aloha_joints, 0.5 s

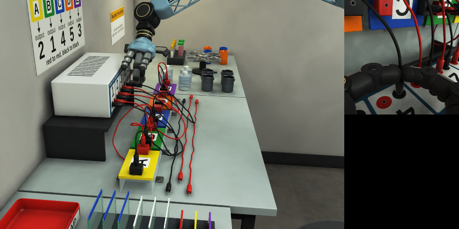R joints 20 69 43 69 -2 60 -108, 849 199 146, -18 60 -78, -31 71 63, 0, tips 0 -13 158, 30 125 157, 0 8 160, -30 125 157. Torso joints 579. Base. Camera 215 1235 550, 39 -83 -39, -90 -44 2
[0.340, 1.200, 0.744, 1.201, -0.030, 1.049, -1.890, 0.00, 0.000, -0.013, 0.158, 0.030, 0.125, 0.157, 0.000, 0.008, 0.160, -0.030, 0.125, 0.157, 0.579, 0.000, 0.000, 0.000]

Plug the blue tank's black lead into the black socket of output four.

[0.328, 1.211, 0.744, 1.167, -0.030, 1.053, -1.887, 0.00, 0.000, 0.004, 0.146, 0.030, 0.125, 0.156, 0.000, -0.018, 0.139, -0.030, 0.127, 0.155, 0.580, 0.000, 0.000, -0.001]
